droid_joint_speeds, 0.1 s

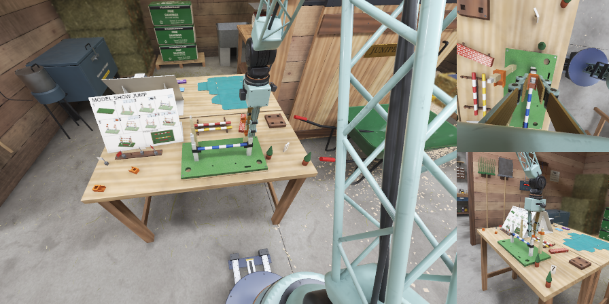R joints -11 31 114 0 36 -89, 697 131 198, -1 0 -100, -99 -17 1, 25. Torso joints 146. Base. Camera 59 213 754, 66 2 -75, 4 -100 0

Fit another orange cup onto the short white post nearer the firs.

[0.00, 0.07, 0.03, 0.00, -0.10, 0.00, 0.91, 0.000, 0.000, 0.000, 0.00]
